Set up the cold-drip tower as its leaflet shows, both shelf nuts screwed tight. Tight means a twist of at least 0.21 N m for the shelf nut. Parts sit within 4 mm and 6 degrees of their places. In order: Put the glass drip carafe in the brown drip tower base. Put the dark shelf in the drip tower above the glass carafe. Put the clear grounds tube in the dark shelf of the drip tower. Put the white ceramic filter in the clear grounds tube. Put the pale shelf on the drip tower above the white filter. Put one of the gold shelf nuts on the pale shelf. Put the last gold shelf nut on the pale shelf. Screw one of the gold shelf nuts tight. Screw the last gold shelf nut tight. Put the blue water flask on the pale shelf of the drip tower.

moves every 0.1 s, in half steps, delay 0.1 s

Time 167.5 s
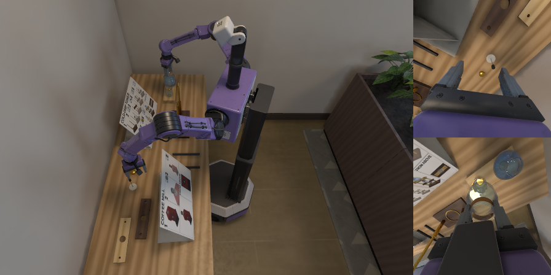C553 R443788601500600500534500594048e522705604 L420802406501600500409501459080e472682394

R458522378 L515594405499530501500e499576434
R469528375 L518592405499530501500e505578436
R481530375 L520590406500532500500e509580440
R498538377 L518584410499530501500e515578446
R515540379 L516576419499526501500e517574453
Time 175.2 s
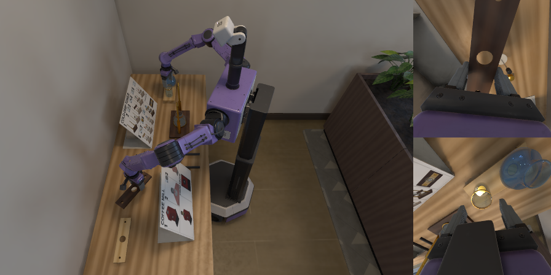C553 R441811604500600500537500593076e515716603 L419816399500600500415500553058e473700377

L498448586500546500500
L500450588500546500500
L503450588500546500500
L504452589500544500500
L507454589501544499500
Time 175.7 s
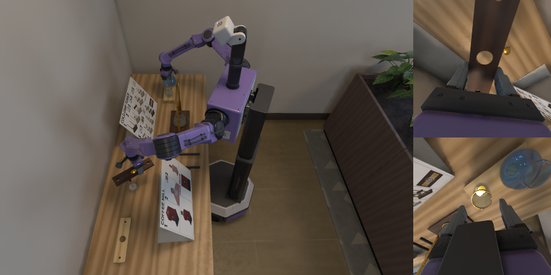C553 R441811604500600500537500593076e515716603 L419804418500600499439501580058e471694383

L508456590503544500500e485488527
L508458590503546500500e485488527
L510458592501546501500e483488533
L510458592500546500500e480484539
L513460592500544500500e480486542
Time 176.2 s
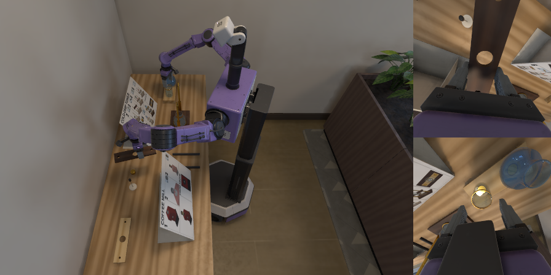C553 R441811604500600500537500593076e515716603 L421793440500600500474500597058e468691390

L514460593501544499500
L516462591501544499500
L516462591500546500500
L516464591501546501500
L517464593501546501500
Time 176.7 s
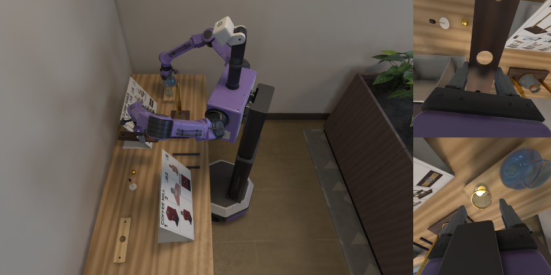C553 R441811604500600500537500593076e515716603 L424786459500600499505501600058e463687400

L518466594503544500500
L518466594501544499500
L520468593501544499500
L520468593500546500500
L523468593501546501500
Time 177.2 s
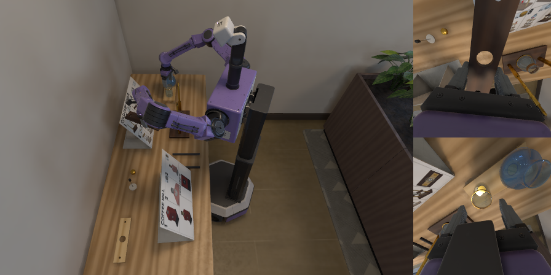C553 R441811604500600500537500593076e515716603 L428777482500600499543500590058e460685414

L523468593501546501500e485506560
L524470594503544500500
L524472594501544499500
L524474594501544499500
L525474593501544501500
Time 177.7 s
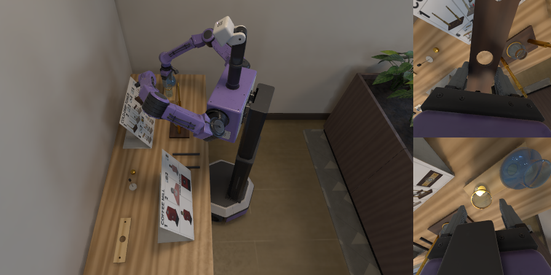C553 R441811604500600500537500593076e515716603 L433770503500600500572500570058e457686428

L527474594501544501500
L527474594501546501500
L528474593500546500500
L528476593501546501500
L530478594503544500500
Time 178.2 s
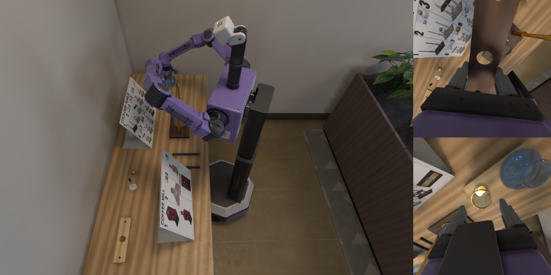C553 R441811604500600500537500593076e515716603 L439765521500600499590500544058e457688445

L531480592503544500500
L528484584500540500500
L523490571500534500500
L514496546501522501500
L508498521
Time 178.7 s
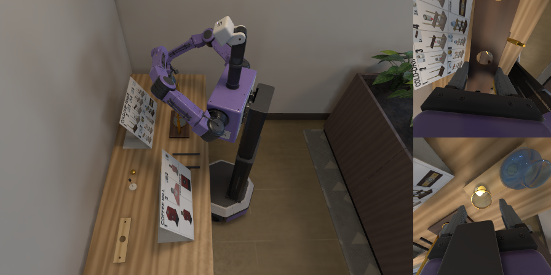C553 R441811604500600500537500593076e515716603 L445761543500600499600500509058e460694462

hold
hold
hold
L500510503500502500500
L502518504
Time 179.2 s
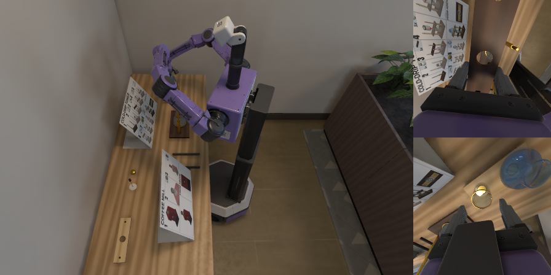C553 R441811603500600500537500593076e515716603 L446760546500600500600500505058e461695464

L502518504
hold
hold
hold
L511500491
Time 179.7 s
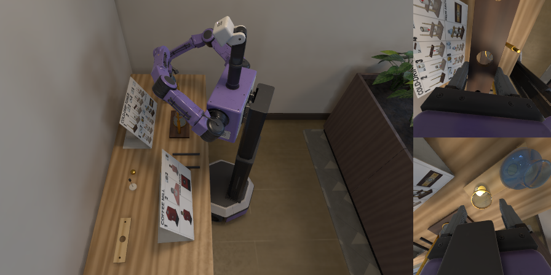C553 R441811604500600500537500593076e515716603 L447763546500600500600500504058e461696464

L522500482e492492479
L543500463
L559498449
L573498437
L574498435
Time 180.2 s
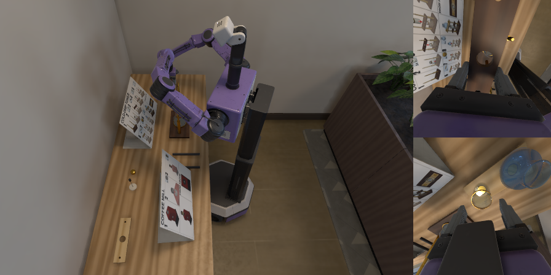C553 R441811604500600500537500593076e515716603 L454763540499600501600501504058e460693459

L563502444
L547504459
L528510477
L514516488
L507522496
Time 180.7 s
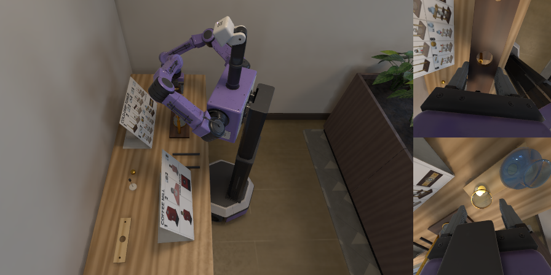C553 R441811604500600500537500593076e515716603 L466765530500600500600500504058e460686449

L504522498
L503520500
L500520500
L499524499
L500528500
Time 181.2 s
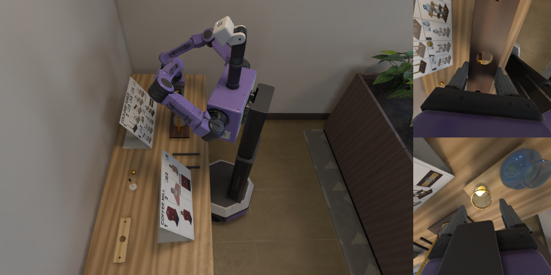C553 R441811604500600500537500593076e515716603 L466769530500600500600500504058e459688450

L500530500
L501530499500502500500
L501524499
L500518500
L500514500
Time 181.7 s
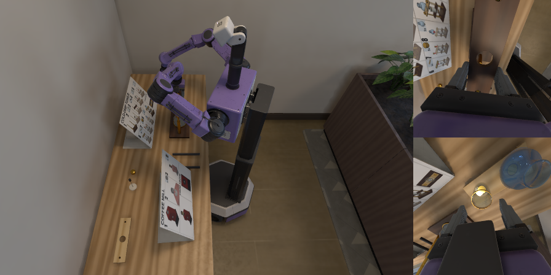C553 R441811604500600500537500593076e515716603 L466776530500600500600500503058e458690452

L500510500
hold
L500502500
hold
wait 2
L500512500
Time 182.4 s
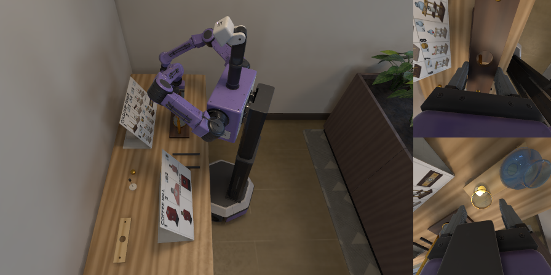C553 R441811604500600500537500593076e515716603 L466778530500600500600500503058e458691452

L501526499
L501548499
L500562500e486534515
L500572500
L500576500
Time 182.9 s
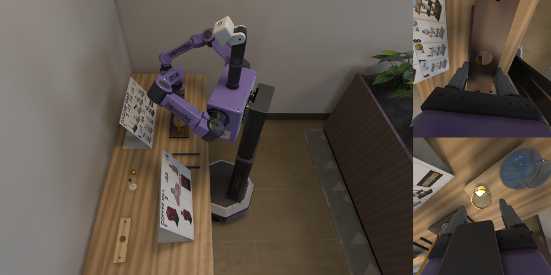C553 R441811604500600500537500593076e515716603 L466785530500600500600500503058e456694454

L501576499
L501576499
L500574500
L500572500
L499560499
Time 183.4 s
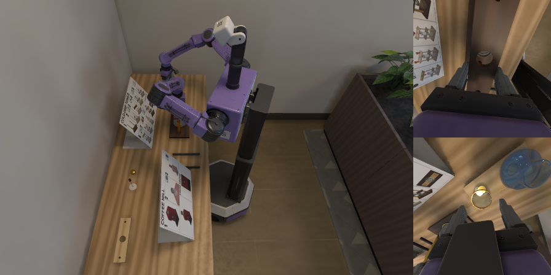C553 R441811604500600500537500593076e515716603 L466802530500600500600500503058e454703459

L501546499
L501528499
L501516499
hold
hold
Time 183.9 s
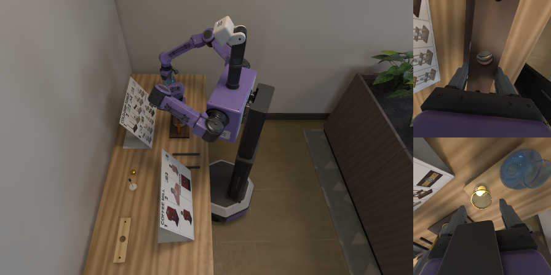C553 R441811604500600500537500593076e515716603 L466812530500600500600500503058e454709462

hold
L500502500500500500517
hold
hold
hold
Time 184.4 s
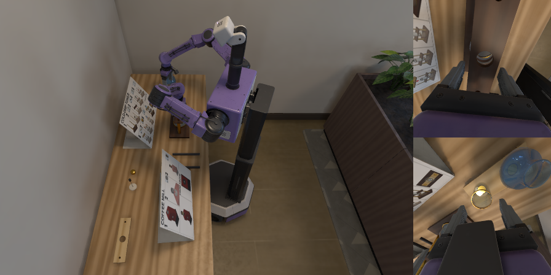C553 R441811604500600500537500593076e515716603 L466812530500600500600500503075e454709462

R500502500 L500498500
R500508500 L500488500
R501520499 L496474499500498500500
R501536499 L480452495500492500500
R501548499 L459436491500484500464e492472462
R500552500 L431430479500474500500e488470448
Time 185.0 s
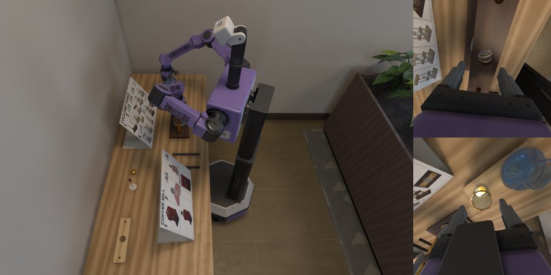C553 R441813604500600500537500593076e514717603 L466810529500600500600500504075e454706461

R500548500 L411436463499466499500
R500536500 L403450442499462499500
R500524500 L406460425500460500500
R500512500 L414474411500460500500
R500508500500500500467 L419482402500460500500
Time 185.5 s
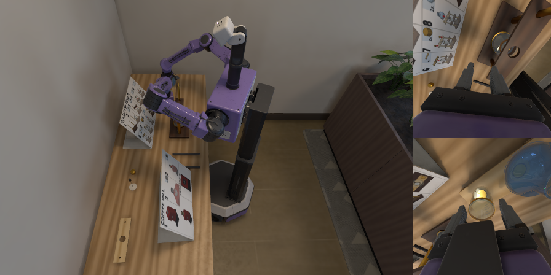C553 R441824604500600500537500593076e512723601 L447795520500600500596500529039e451700447

L427492396499462499500
L430498393500462500500
L437506389499460501500e502496414
L440508386499460501500
L445514383497460500500
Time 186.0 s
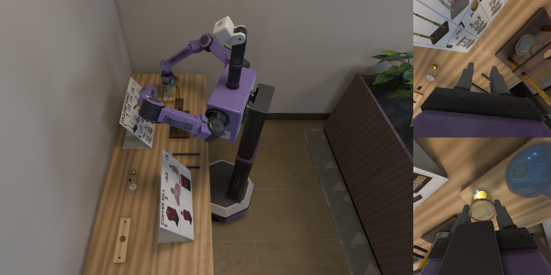C553 R441824604500600500537500593055e511723601 L430793497500600501583500556039e451696427

L448516383499462499500
L454520383499462499500
L454522383500462500500
L458526381499460501500e519516424
L461528381499460501500
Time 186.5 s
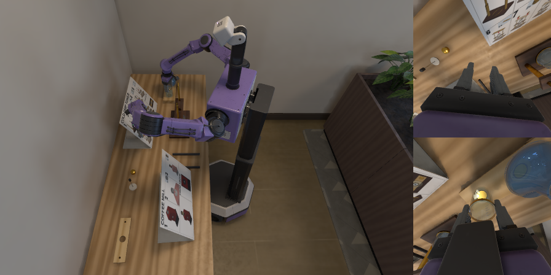C553 R441824604500600500537500593055e511723601 L419797471500600501562499579039e453697409

L464530381497460500500
L465532379499462499500
L467532381499462499500
L468534379500462500500e525530441
L472536381499460501500e524530448
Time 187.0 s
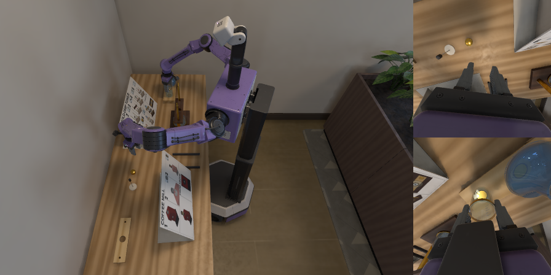C553 R441824604500600500537500593055e511723601 L411803447500600501538499593039e458702394

L474538382499460501500e524532451
L477536388497464500500e521530460
L481534400499468499500
L486526424499476501500
L491518451499484501500
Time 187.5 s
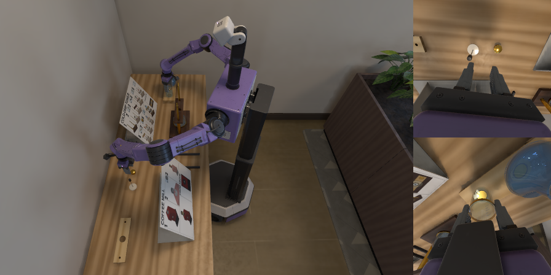C553 R441824604500600500537500593055e511723601 L404812419500600500507500600039e463709383

L495508476499492501500
L498502490
hold
hold
hold
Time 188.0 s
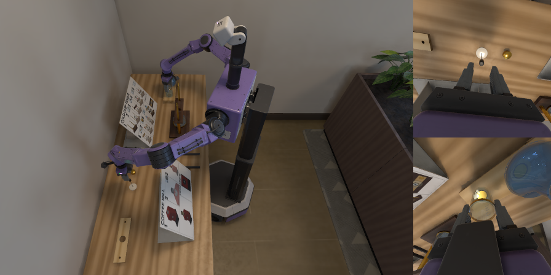C553 R441824604500600500537500593055e511723601 L403814412500600500499500600039e464711381

R500490500
R500476500
R498452496e514474508
R500434489e519464509
R496420463e511454502
R491418437e504448493
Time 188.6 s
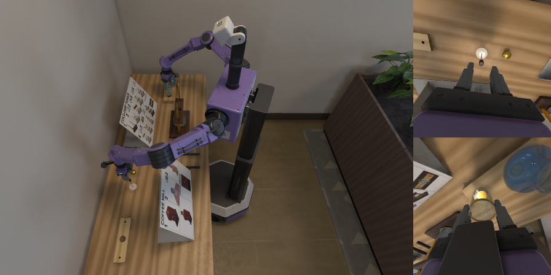C553 R441816603500600500537500593055e513719602 L403814412500600500500500600039e465711381

R492422413e495448485
R494428398500498500500
R502434392
R508436389
R516440389e495450473
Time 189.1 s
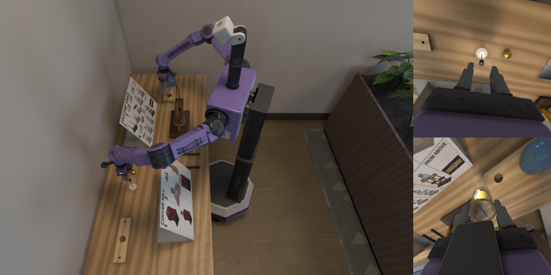C553 R440801585500600500536500593055e513707599 L403814412500600500500500600039e464711381

R522442389e496452472
R532446390e501452473
R542448391e502450472
R552452395e508450474
R562456399499498499500e511452474
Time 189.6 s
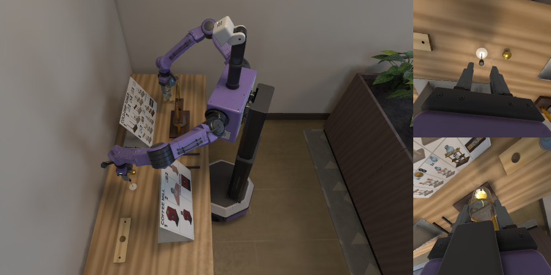C553 R446787558499600500536500593055e513696593 L403814412500600500500500600039e464711381

R572462406e516454477
R578468417e521456481
R574480435e521464487
R564494456e517476491
R542510473e505490494
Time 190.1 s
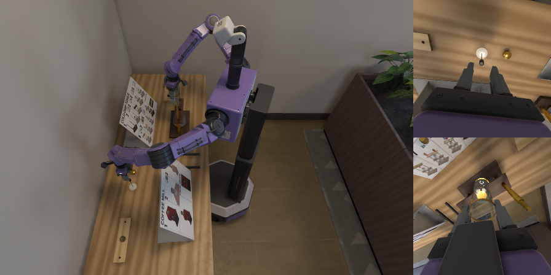C553 R462780539500600500535500594055e517685588 L403814412500600500500500600039e464711381

R522518488e496502496
R507516496e493504499
Re496504499
hold
hold
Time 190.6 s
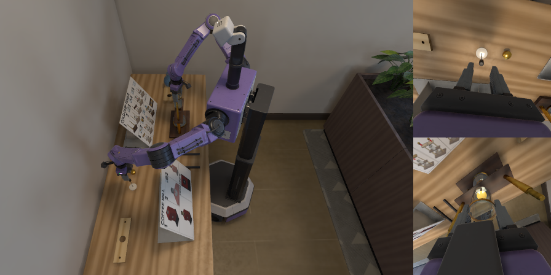C553 R466783537500600500535500594055e517684587 L403814412500600500500500600039e464711381

hold
R501508501 L500500500
R504518501
R504526501
R503526500
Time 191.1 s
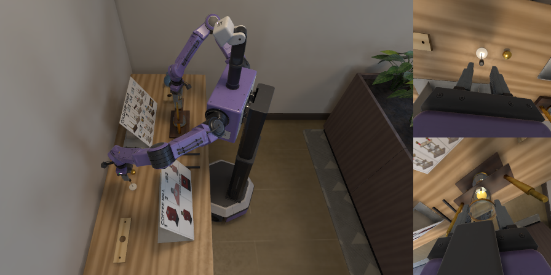C553 R466785537500600500535500594055e516685587 L403814412500600500499500600039e464711381

R501522499
R501518499
R500516500
R501518501
R500520500e489512500
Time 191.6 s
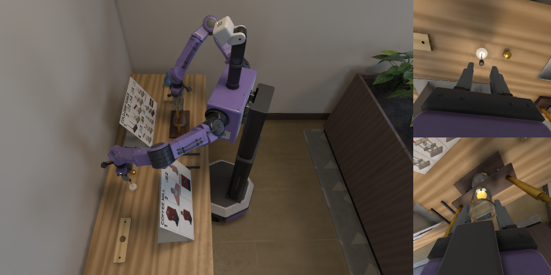C553 R466790537500600500535500594055e514686586 L403814412500600500500500600039e464711381

R500520500e489512500
R500516500e492510500
R500510500e494506500
R500504500e497504500
hold
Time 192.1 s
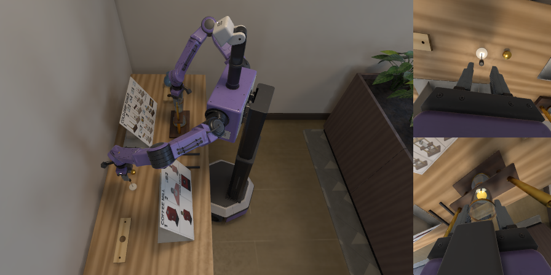C553 R466794537500600500535500594055e512688586 L403814412500600500500500600039e464711381

hold
R500502500500500500516
hold
hold
hold
